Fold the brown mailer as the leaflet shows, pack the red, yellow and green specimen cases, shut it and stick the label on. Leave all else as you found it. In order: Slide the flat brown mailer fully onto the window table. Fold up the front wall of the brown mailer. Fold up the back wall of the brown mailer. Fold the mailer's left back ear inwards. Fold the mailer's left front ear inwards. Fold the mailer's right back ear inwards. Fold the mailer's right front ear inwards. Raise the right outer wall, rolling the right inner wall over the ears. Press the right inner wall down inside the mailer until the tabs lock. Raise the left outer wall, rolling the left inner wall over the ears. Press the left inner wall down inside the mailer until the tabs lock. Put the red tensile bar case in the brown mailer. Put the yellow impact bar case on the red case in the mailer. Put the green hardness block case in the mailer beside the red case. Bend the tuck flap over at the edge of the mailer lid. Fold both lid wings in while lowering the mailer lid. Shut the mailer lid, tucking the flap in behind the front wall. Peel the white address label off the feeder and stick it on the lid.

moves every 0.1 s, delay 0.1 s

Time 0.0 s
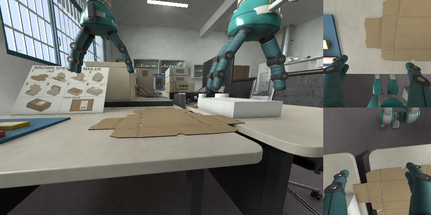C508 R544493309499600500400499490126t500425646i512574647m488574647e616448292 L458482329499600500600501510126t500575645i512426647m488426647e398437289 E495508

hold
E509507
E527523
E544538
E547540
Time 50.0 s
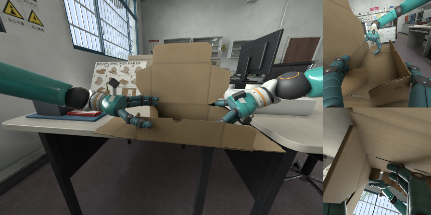C518 R537536340416549524493533406056t500459646i512529644m488535646e624484266 L491528331599516494491518402124t500570646i512430647m488427646e386483291 E507518

L498520502t500502501i500497500m500503503
L498520501t500503501
R503508501 L497521500
R510503502497503500500 Lt500501500m500506503
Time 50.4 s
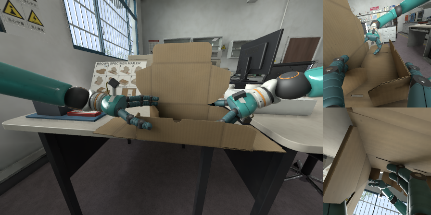C518 R537536340416549524493533406056t500459646i512529645m488535646e624484266 L491528330599516494491519402126t500574646i512427647m488424646e386483291 E507518

R519496502494505499500 Lm500508503
R528493500490506498500 Lt500496501i500503501m500507502
R532493499487506496500t500499500i500507501m500505500 Lt500490504i500508503m500511504
R533497499485505493500t500495500i500508500m500508500 Lt500484505i500512504m500514505
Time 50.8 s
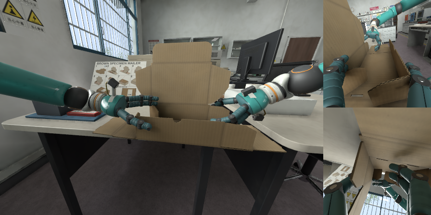C518 R544534339418553524487525404057t500461645i512535646m488535646e627480264 L491528330599516494491519402126t500574646i512427647m488425646e385483291 E507518

R530498499485503492500i500507500 Lt500488504i500509503m500513505
R518500501490501495500 Li500505501m500513504
R506501502 Lt500494502i500501500
Lt500496501i500499499m500512504
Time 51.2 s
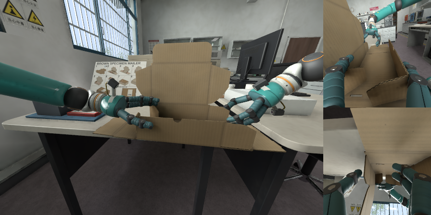C518 R556532338425564517484508402069t500457645i512542646m488542646e629472263 L491528330599516494491519402119t500566649i512438650m488424646e385483291 E507518

Lt500497501i500497499m500511504
Lt500499500i500496499m500509504
Lt500501500i500495499m500508503
R499502503 Lt500502500i500495499m500507503
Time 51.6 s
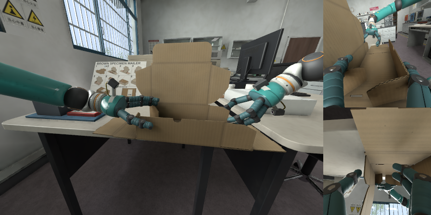C518 R556532338425564517484507401069t500456645i512543646m488542646e628472263 L491528330599516494491519402121t500568648i512435649m488423645e385483291 E507518

Lt500503499i500496498m500506502
R499502503 Lt500499500i500498499m500507503
Lt500494501i500502500m500509503
Lt500493502i500503501m500510504
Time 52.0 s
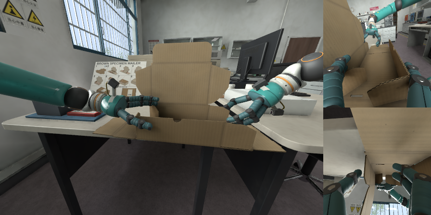C518 R556533338425564517484507401069t500456645i512543646m488542646e628472263 L491528330599516494491519402126t500571647i512431648m488424645e385483291 E507518

Lt500496501
R500502504t500509500i500491500m500491500 L496520501t500498501i500501500m500508503
R501502506t500512500i500488500m500488500 L495520501t500502499i500497499m500506502
R501501507t500512500i500488500m500488500 L495520500t500506498i500493498m500503501
R501501507t500504499i500497500m500497500 Lt500507498i500492498m500502501
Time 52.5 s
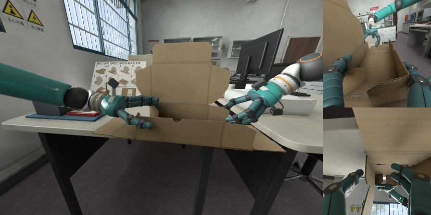C518 R556533338425564517484507401062t500460646i512539646m488539646e628473264 L491528330599516494491519402122t500568647i512434649m488424645e385483290 E507518

R499501500499500498500t500515496i500488498m500488498 L495520501t500506499m500503502
R496502487499501493500t500504500i500497500m500497500 Lt500504499m500505503
R490504479502501492500t500515497i500488498m500488498 Lm500506503
R482504477506500495500t500496502i500503501m500503501 Lm500507503
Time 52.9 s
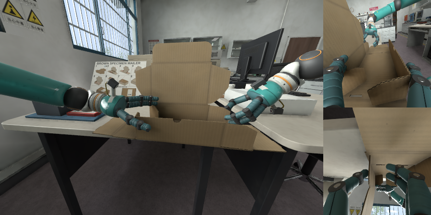C518 R555533337428568517484507402036t500474644i512526645m488526646e628470263 L491528330599516493490519402126t500577645i512426647m488422645e385483290 E507518

R476505482509500497500t500495502i500503501 Lt500499500m500508503
R471504491509500498500t500491502e497492505 Lm500509504
R466503499508499499500t500494501e492495514 Lt500498501m500509504
R464502505506499499500 Lm500510504
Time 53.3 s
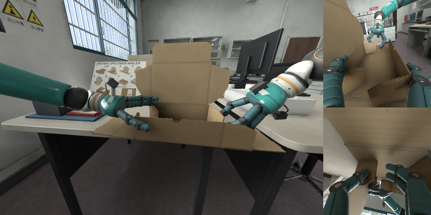C518 R548534329433570525484519403039t500471645i512527646m488527646e630466261 L491528330599516493490519402126t500577645i512426647m488422645e385483290 E507518

R465501510503499500500 Lt500498501m500511504
R467501513501499500500 Lm500512504
R476501512 Lt500498501
R489501508t500499500 Lm500512505
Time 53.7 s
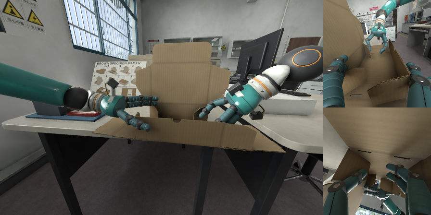C518 R533534330433568529485526405044t500468646i512529647m488529646e624466270 L491528330599516493490519402126t500576645i512426647m488423645e385483290 E507518

R507502500
R526501492498500500500t500501500
R538500488495500501500 Lm500513505
R541500489493500501500 Lm500513504
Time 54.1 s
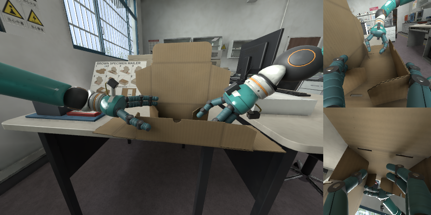C518 R534534330433569528485525404044t500468646i512529647m488529646e625466268 L491528330599516493491519402126t500575646i512426647m488424646e385483290 E507518

R543500489492500501500t500501500 Lm500514504
R546500487492500502500t500501500
R544501481492500502500 Lt500498500
R538502474492500501500
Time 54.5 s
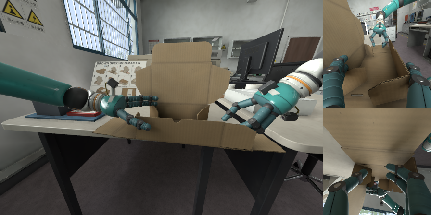C518 R553534324432570521485514402043t500469646i512529647m488529646e633465255 L491528330599516494491519402126t500575646i512426647m488425646e385483290 E507518

R524502466493500501500 Lm500513505
R506503457495500501500
R494503453496500500500
R491503451496500500500 Lt500500501
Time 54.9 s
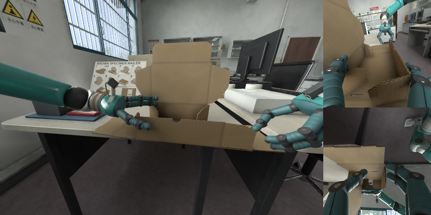C518 R564534311431570515484505401043t500469646i512529647m488529646e637459242 L491528330599516494491519402126t500574645i512426647m488425646e385483290 E507518

R485503462497500501500 Lm500514505
R473504482498499501500 Lt500501501
R470504503
R476503520499500500500e495513527 Lt500499500m500515505
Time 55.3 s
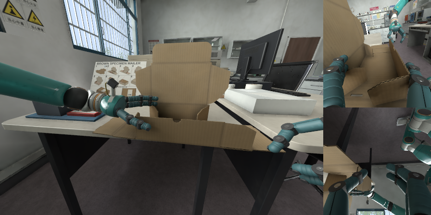C518 R557535292430571512484501401042t500469646i512529647m488529646e638456236 L491528330599516494491519402126t500575646i512426647m488425646e385483290 E507518

R484503530
R489502535
R487502533 Lm500515505
R480501528 Lm500515505
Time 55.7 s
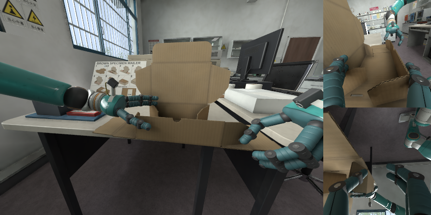C518 R548536302430571511484500401042t500470646i512529647m488529646e636462247 L491528330599516494491519402126t500575646i512426647m488425646e385483290 E507518

R472501521
R466501513 Lm500516505
R464501507t500499500
R464501502e485500526
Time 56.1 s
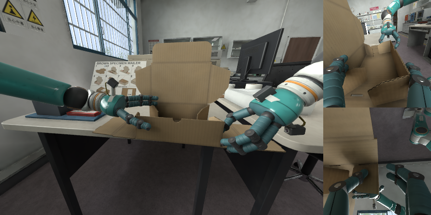C518 R539536310430571511484500401041t500471646i512529647m488529646e631466260 L491528330599516494491519402126t500575646i512426647m488425646e385483290 E507518

R472501500
R487501501
R507500502
R528497503
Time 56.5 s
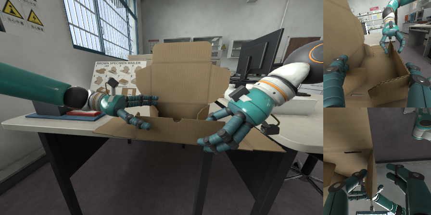C518 R526536311430571511484500401043t500469646i512529647m488529646e626467268 L491528330599516494491519402126t500575646i512426647m488426647e385483290 E507518

R541496503
R545495501
R546494496500501501500
R546493489501505503500
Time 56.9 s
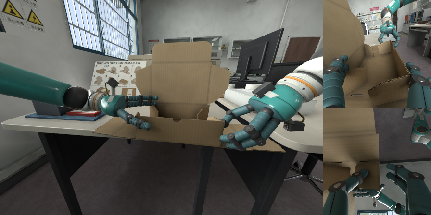C518 R541534311430571511484500401043t500469646i512529647m488529646e632464257 L491528330599516494491519402126t500575645i512426647m488426647e385483290 E507518

R539495483502509507500
R525498481503512510500
R515501481503514511500
R510503483503514510500
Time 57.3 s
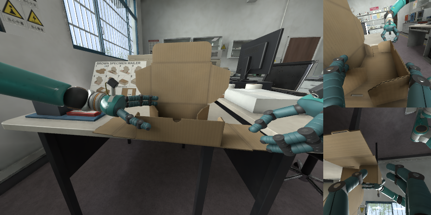C518 R557531304426563523472501404043t500469646i512529647m488529646e638458237 L491528330599516494491519402126t500575645i512426647m488426647e385483290 E507518

R506504488503512508500
R501505491504510508500
R499506492504508508500
R499507492504508507500e502509490
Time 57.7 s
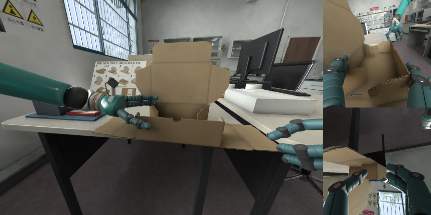C518 R561532298424551540454501411043t500469646i512529647m488529646e639454228 L491528330599516494491519402126t500575645i512426647m488426647e385483290 E507518

R499507492504509507500e503512487 Lm500515505
R497515490505511509500
R495522489507513511500
R497530493506511508500
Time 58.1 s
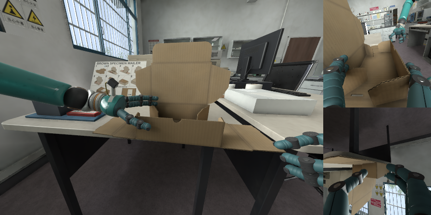C518 R560536294425539553442500418043t500469646i512529647m488529646e640461223 L491528330599516494491519402126t500575645i512426647m488426647e385483290 E507518

R500538497503505503500
R500533500
R499516502
hold
